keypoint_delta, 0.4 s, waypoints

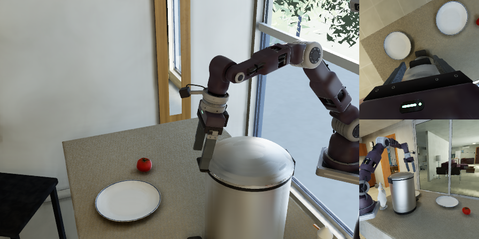R 49 573 904, -20 98 -3, -13 0 99, 86. Camera 1703, -1 45 89, 100 2 0

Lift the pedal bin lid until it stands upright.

R496532500500499501501499501
